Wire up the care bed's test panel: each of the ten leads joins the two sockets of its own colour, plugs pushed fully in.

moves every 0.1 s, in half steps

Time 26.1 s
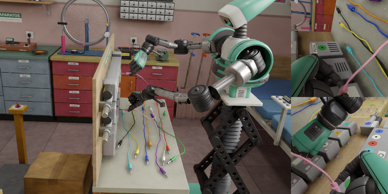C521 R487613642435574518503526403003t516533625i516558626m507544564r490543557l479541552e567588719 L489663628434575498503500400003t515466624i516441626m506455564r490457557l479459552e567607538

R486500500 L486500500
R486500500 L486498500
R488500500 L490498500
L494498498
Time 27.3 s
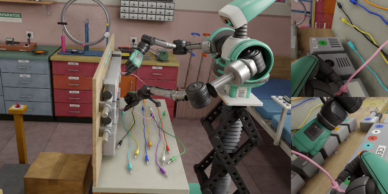C521 R481613642435574518503526403002t516535624i516559626m507545564r490543557l478541552e564588716 L483663628434575498503500400002t516465624i516441626m506455564r490457557l478459552e565605541

R472502499t501522491i504477490 L472500497500500502500t502480493i503520492
R470502501t501526489i505473488m500500499 L472502495t502477491i504524490
R470502501t502529487i505470485 L472502495t502473488i505527487
R474504501t502532484i504466482 L474502495t503469486i506530485
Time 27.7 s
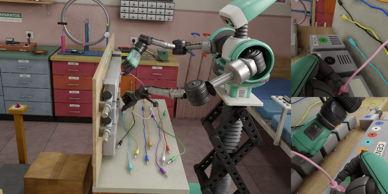C521 R478613642435574518503526403002t517535624i517558626m507545563r490543556l478541551e562588713 L480663628433575498502500400001t517465624i516442625m507455563r490457556l478459551e563604543

R478502501t503535482i506464480 L478500495t503466483i507532482m500499499
Rt503536480i507462478 Lt503463481i507535480
Lt502463481
Rt503536481 Li507535480
R480504501t502528487i505470485 Lt500471487i505527486
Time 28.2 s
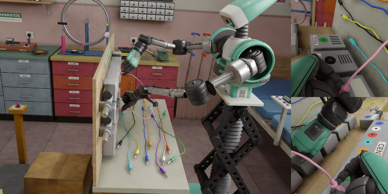C521 R478613642435574518504526404001t517536623i516558626m507545563r490543556l478541551e562588713 L480663628433575498502500400001t518465624i516443625m507454563r490457556l478459551e563603544

R486504502t500510497i501489497 L486504496t500490497i502510497
R492504502t500499500i500501500 L490504496t500501500i499500500
R494504502t500499500i500501500 L494504496t500501500i499499500
R502502500t499499500i500501500 L500504496t499502500i499499500
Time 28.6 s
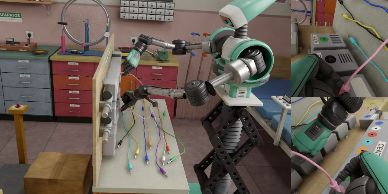C521 R477613642435574517503526403004t517534624i516560626m507545563r490543556l478541551e562588713 L479663628433574498503500400004t519467624i516440626m507454563r490457556l478459551e563603543

R520486499t500499500i500502500 L516494498t499502500i500499499
R540468497t499495500i499506499m500500502r500499501l500499501 L532480499500500500500t499506500i500496499m500500502r500501501l500501501
R556456498500502500500t499491500i499509498m500501504r500499504l500499504 L544468499t499507500i500493499m500502506r500502504l501502503
R562462502498504500500t499493500i499507499m500500505l500499503e519486531 L550464497502498500500t498506500m500501504r500501504l501502505
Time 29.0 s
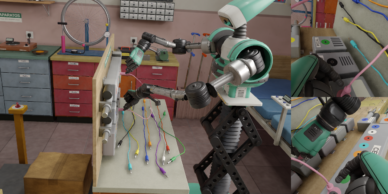C521 R484608642435574518503526403012t516529624i516566625m507545565r490542558l478540553e564587717 L484660628433574498503500400011t517472624i516436625m507455565r490458558l478460552e565604539

R568488518490512502500i499503500m499498508r500499507l501499506e541494551 L556462488502492500500t498503500m500501507r501502504
R573518538482522505500t499499500m499498507 L563462476504484502500m500499504r500501505
R577540552478528505500i500499500m500498504r500499505l501499504 L567462468504480502500m500500502r500501505l500500502
R574546558478530505500m500500502r500500502 L565462466504478502500m500500502r500499503
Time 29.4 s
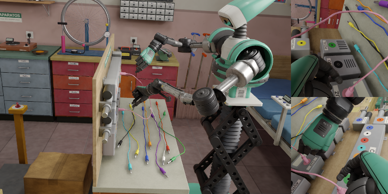C521 R498610649435573519489515402017t515525624i515569625m506543573r490540565l479539558e577587730 L497652623433574494512503401016t516475624i515431625m507456571r490460564l479461557e573608529

R564552562480532505500m500501502 L557468462504478504500r500500502l500500502
R550558563484536506500 L547478457504476504500r500500501
R530566567490538504500 L533492453504476502500m500500502l501500502
R512570568494538502500 L519504451504476502500
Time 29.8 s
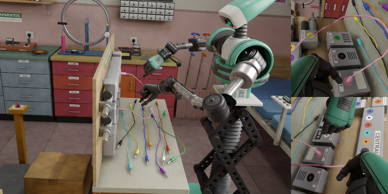C521 R509622662437573526464503407017t515525624i515569625m506544574r490540566l479539559e595586741 L507647614433572485528506404016t516475624i515431625m507456573r490460566l478461559e581611521

R496570572498540502500 L507514450504478502500e531508477
R486570574500540502500 L501520452504478502500e529508481
R482572574502540500500 L497524452504478504500e528510487
R480572573502540500500 L495526450502478504500
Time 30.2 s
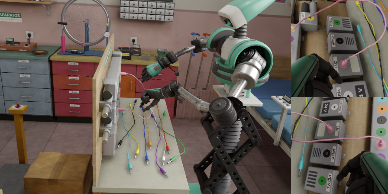C521 R508637678446573542440502420017t515525624i515569625m506544574r490540566l479539559e600588742 L508650603434572477543510410016t516475624i515431625m507456574r490460566l479461560e588613517

R478572573502540500500 L493526450502478502500
R478572573502540500500 L493526450502478502500
R478572573504540500500 L493524450504478504500
R476572573504540500500 L495524452504478504500
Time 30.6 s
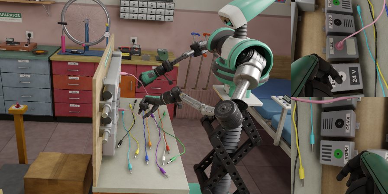C521 R504652694460572557420502441017t515525624i515569625m506544574r490540566l479539559e599594740 L507656593437571468556513418016t516475624i515431625m507456574r490460566l479461560e593615515

R476572573502540502500 L493526452502478504500
R478568569502540502500 L489528454502476502500
R480564563502540502500e479536473 L483530457504476502500
R480560553502540500500e473536469 L477534463504476502500
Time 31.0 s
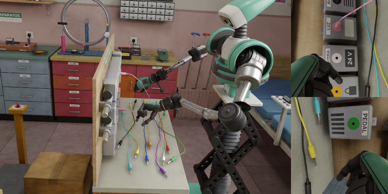C521 R500666709478571566406502466017t515525624i515569625m506544574r490540566l479539559e596602735 L505662583442571460569516429016t516475624i515431625m507456574r490460566l479461560e597618515

R481552541500540502500 L467540473504474504500
R485546528498540502500 L457548481504472504500
R488536516498538502500 L444552488502470504500
R492530506498536502500 L438554496502470502500e464530571
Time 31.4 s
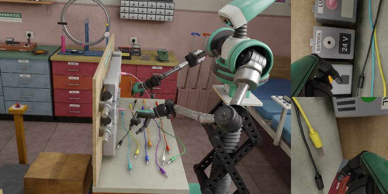C521 R498676716497572569400501494017t515525624i515569625m506544574r490540566l479539559e591610728 L496671578450571451581519445016t516475624i515431625m507456574r490460566l479461560e595624524

R494522500498530502500 L446544500502476502500e464520563
R496514498498522502500 L462532501502484502500
R498506498 L482516501502492502500
hold
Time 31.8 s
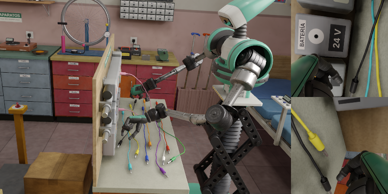C521 R497680716507573568401500511017t515525624i515569625m506544574r490540566l479539559e587614722 L488679578456572446587521456016t516475624i515431625m507456574r490460566l479461560e589628534

hold
L500498500500500500500
hold
R494502502500502498500 L490504500
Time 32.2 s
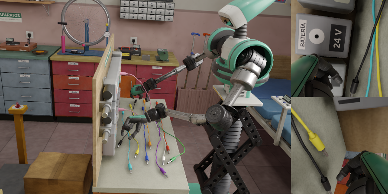C521 R497680716507573568401500510017t515525624i515569625m506544574r490540566l479539559e587614722 L488679578456572446588521457016t516475624i515431625m507456574r490460566l479461560e589628534

R488508502500506498500 L474512499
R486514502500506500500 L468520499
R490520502 L476524499
R496524502500502500500t500504500i500495500 L486524500500500500500
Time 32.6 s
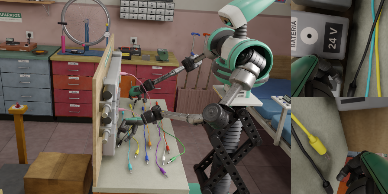C521 R495683716510573568401500514017t515525624i515569625m506544574r490540566l479539559e585616719 L482682577456572446588521457016t516475624i515431625m507456574r490460566l479461560e587628538

R500526500 L492524500
R502520498i500495500 L496520500498500496500
Rt500503500i500495500 L498514498494500490500i499498501
Rt500503500i500495500 L500508498492498484500t500496500i499502501
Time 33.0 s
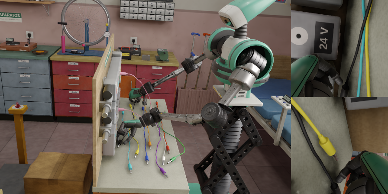C521 R495686716510573568401500514010t515529624i515564626m506544574r490540566l479539559e584617717 L482686578458572445588518456014t514474624i516433625m507456574r490460566l479461560e585628541

Ri501494500 L502506500491498482500
Rt500503501i501494500 L502506500491500482500t501497501i500505500
R500500500t500503500i501493499 L504504500493500482500t501496501i501506500
Rt500504500i501492499 L504504500494500486500t502496500i501506500
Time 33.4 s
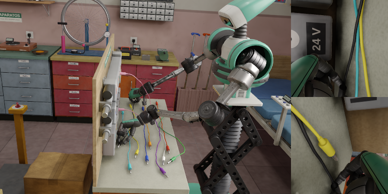C521 R495686716510573568401500514005t515532625i515560626m506544574r490540566l479539559e584617717 L482687577468573440590503456007t513469624i515437626m507456574r490460566l479461560e582627543

Rt500502499i501495499 L502502500496500492500t502496500i501506500
Rt500507498i501492497m500500499r500500499l500500499 Lt501495500i501508500
Rt501511497i502488496m500500497r500500497l501500497 Li501509499
Rt501513496i502487495 Lt500498499i501507498
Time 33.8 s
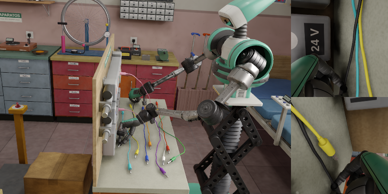C521 R495686716510573568401500514004t515532624i516558626m506544573r490540564l479539558e584617717 L483687578470573438590500456003t515466625i515439627m507456574r490460566l479461560e581626544

Rt501511497i502489496m500500497r500500497l501501497 L502502498t501494497i502511496m500500499r500500498l500500499
Rt501512497i502488496m500500497r500500497l501501497 Lt501489496i502514495m500500497r500500497l500500497
Rm500500497 Lt501487496i502513495l501500497
Rm500500497r500500497l500500498 L500502500m500500497r500500497
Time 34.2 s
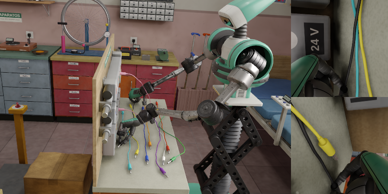C521 R495686716510573568401500514003t515533624i516558626m506544569r490540561l479540554e584617717 L483687577470573438590500456002t515466624i516441626m507456571r490460564l479461557e582626544

Rt501512496m500500497l500500498 Lm500500497r500500497l501499497
Rm500500497r500501497 Lm500500497
R500498500m500500497l500501498 L500500500t502484495i503516495m500500497r500500497l500500498
R500496500t501513496i502486495m500500497 L500496500t502483494i503516494m500500497r500500497l500500498
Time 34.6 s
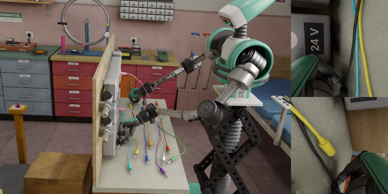C521 R495686716510573568401500514003t515533624i516558626m506545566r490541558l479540552e584617717 L483687577470573438590500456002t515466624i516441626m507456568r490460560l479460554e582626544

R504484500t501512496i502487495m500500497r499501499 L500486502i503517494m500500497l500500498
R510464498t500507498i501492497l500501499 L502470504t502486495i502514495m500500497r500499498l500499498
R516444494502496500500r499502499l500501500 L508452508500502500500t502491497i501509497m500500497r500499498
R518432487502492496500t501508498r500501500 L518438517500506500500t502492498i501508498m500499498l500499499e501488470
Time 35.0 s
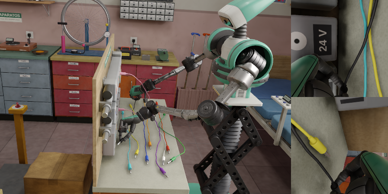C521 R497680716509573568401500513004t515533624i516558626m506545563r490542557l478541551e586615720 L483681578470573439589499455002t515466624i516441626m507456564r490460558l479460552e582626542

R519422479502486494500t501509497i501491497 L531430531500514500500r499498499
R515416470504478492500t501511497i502489497e505462534 L545426543500520500500t501490497l500499500
R513422462506472488500t501513496i502488496r500500499 L553426550500524498500t501489497i501511497
R511434458506468486500t501514496i502486495 L551426549498524498500t501487496i502512496r500499499
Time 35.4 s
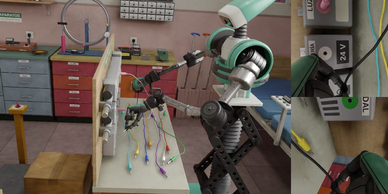C521 R500663710503570571400506498003t515533624i516558626m506545563r490543557l478542551e588608727 L491667586462573443583500444003t515466624i516441626m507455563r490458557l478458552e584623534

R509452458506468486500t502515495i503484494 L545428547498524498500t501486496i502514495l500500499
R507468460508466488500t501514496i502486495r500501499 L537434543498524498500t502484495i503515494
R505482458508466488500t501512497i502488496 L529438537498524498500t502483494i503516494
R503492460508466488500t501507498i501493497 L525442533498524498500
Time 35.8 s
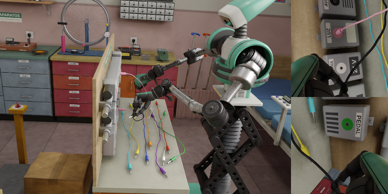C521 R501656701491566574404515475003t515533624i516557626m506545563r490543556l478542551e588605730 L499653595453573450572498430002t515466624i516442626m507455563r490457556l478458551e583621531

R503500460508466488500r500500501 L521444531498522498500t502484495i502515495
R503506460508466490500i501492498m500500501 L519446529498520498500t501490497i500510497
R503510462506466490500 L517448527498520496500t501492498i500508498e482478491
R501512464508464490500 L515450526498522496500r500500501l501500501
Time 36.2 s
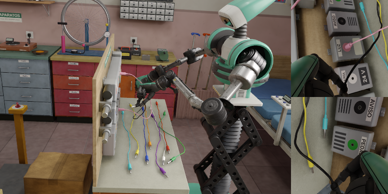C521 R501657693478563574415525454004t516533624i516558626m506544564r490543557l478542551e588604730 L503641602447573456560496420003t515465624i515441626m507455563r490457556l478458551e581617529

R501514464508464488500 L515450524498522498500i502510497m500500501
R501516462508466488500 L515450524500520498500i501509497
R503516462508466490500 L513450524500520498500
R503518462508466490500 L513450524498520496500i501508497
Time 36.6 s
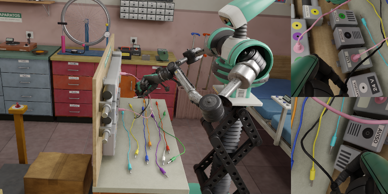C521 R500660685464560571431535436004t516533624i516558626m506545564r490543557l478542551e587605729 L506631607442573464547494412003t515466625i516441626m507455564r490457557l479458552e578614528

R501516464508466490500 L513450524498520498500
R501516464508466488500 L513452526498522498500
R501514464506464488500r500499500 L511452524498522498500
R499514462506464490500 L509452524498522496500
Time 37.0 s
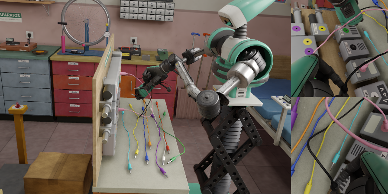C521 R500663677452560565452544424004t516533624i516558626m506545564r490543557l478542551e585605728 L509621612438573472533492406003t515466625i516441626m507455564r490457557l479458552e574609529

R497512462506464490500t501509498i502490497 L505454524498522496500
R495510458504464490500t500508498i501492497 L499458522500522498500
R491508456502464490500t501509498i502491497r500501500e478490489 L491462522500524498500
R487504452500464492500t501511497i502489496m500500499r500501499 L481470519500526498500
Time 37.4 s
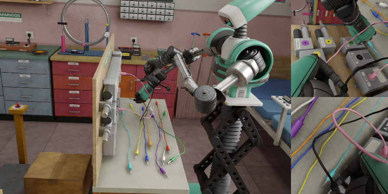C521 R498666668441561553476549416004t516532624i516558626m506545564r490542557l478542551e582604726 L509613618435574482517490402003t515466625i516441626m507455564r490457557l479458552e570605530

R479498449496466492500t501513496i502488496 L463482517500528498500t501490497
R470488445490468494500t502514496i502486495 L440500510502530498500t502488496i502510497
R466482447488474496500t501516495i502485494 L432512506502528498500t502487496i502512497m500500499r500500499
R471484457488480496500i503484494 L438514504502522498500t502486495i502513496
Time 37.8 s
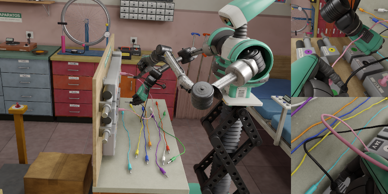C521 R493664657434566536498546411003t516533624i516557626m506545563r490543556l478542551e576602722 L498612621434575495496491401003t516465624i516441626m507455564r490457557l479458552e567602533

R483490473492488498500t501514496i502486495l500500499 L460510503502514498500t502485495i502516495l500500499
R492494488t501509497i501491497m500501499 L484504502t502483494i503517494r500499499
Rt501507498i500493498m500501500 L498500500t501486495i502515495
Rm500500501r499500501l501500501 L502498498500500502500t501491497i502510497
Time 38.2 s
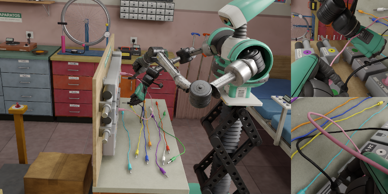C521 R490663653433568530503542410004t515533624i516558626m506545563r490543556l478542551e574602720 L493613622435576500490492401002t516465624i516441626m507455563r490457556l478458551e565601535

Rt501508498 Lt501492498i501508498
L500500500r500500501l500500501
Li501508497m500501501
Lr500501501
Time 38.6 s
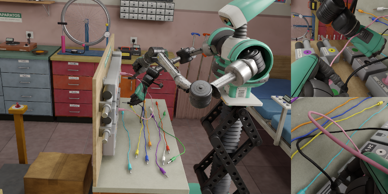C521 R490663653433568530503542409004t516533624i516558626m506545564r489543557l478542552e574602720 L493613622434575500490491401003t516466624i516441627m507455563r490457557l478458551e565602534

hold
L502500498
R498500502500498498500 L500500494500502498500
R494500504 L496502492
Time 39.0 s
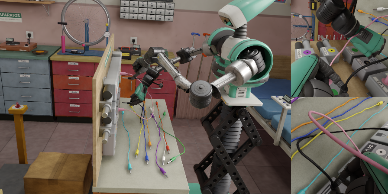C521 R490663653433568529503542410004t516533624i516558626m506545564r489543557l478542552e574602720 L493613621435576501489491401002t516466625i516441626m507456564r490458557l478458552e566602534

R492498506500498498500 L490502492500502498500
R492498504500498498500 L488502496
R488500504 L486498498
R486500502 L486498500
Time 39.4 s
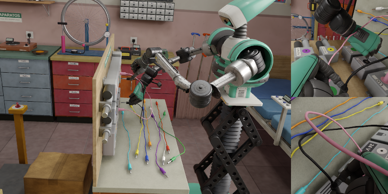C521 R488663654433569529505542410004t516533624i516558626m506545564r489543557l478542552e573602720 L491614620435576501488492401002t516466625i516441626m507456564r490458557l478458552e565601535

R484500500 L486498500
R484498498 L488500500
R484498498 L488500500
R488498500 L490498500
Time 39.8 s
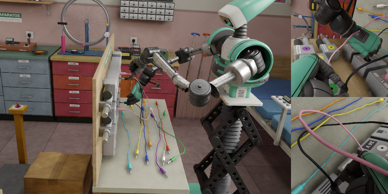C521 R485663654434569529505542410004t516533624i516558626m506545564r489543557l478542552e572602718 L488614620435576501488492401002t516466625i516441626m507456564r490458557l478458552e564601536

R494498500 L494498500
hold
hold
R490500500 L492500500
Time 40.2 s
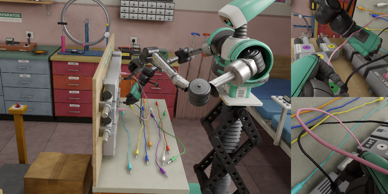C521 R484663654433569528505542410004t516533624i516558626m506545564r489543557l478542552e571602717 L487614620435576501488492401002t516466625i516441626m507456564r490458557l478458552e564600536

R478498499t502512496i502488495m500500501r500499500l500499501 L480500497t500487495i502513496l501500501
R472498499t503518494i503482493 L474500497t501481493i503518494
R472500501t502520493i503480492m500500499r500500499l500500499 L472500497i503519493l501500500
R472502501t502524491i504476490 L472500499m499499499r499499499l500500499
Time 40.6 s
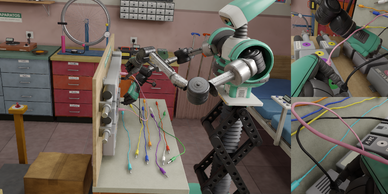C521 R480663653434569528505542410003t518533624i516557626m507545564r490542557l478541552e569602714 L483613620436576501488492401001t517464624i516441626m507456564r490458557l479459552e563599538

R470500503t501527488i505473487 L472502497t501478491i504523490
R470502503500500500500t501530486i506470484 L472504497t501474489i505527488
R474502503t502533484i507467482 L474504497t501471487i504530486
R480502503t502536481i507464478 L480504497t501469484i503534482
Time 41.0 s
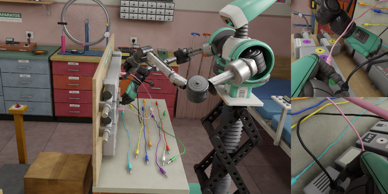C521 R477663653434570528506542409002t518534624i516557625m507545563r490543556l478541551e567602712 L480613620436576501488492401001t518463624i517441626m506455563r490457556l478458551e562598540

Ri507464479 Lt501466482i505537479
Lt502465481i507539478
hold
L482504497
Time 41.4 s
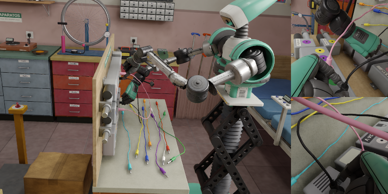C521 R477663653434570528506542410002t518535624i516557626m507545563r490543556l478541551e567602712 L480613620436576501488492401000t518463623i516441626m506455563r490457556l478458551e561598541

hold
hold
hold
hold
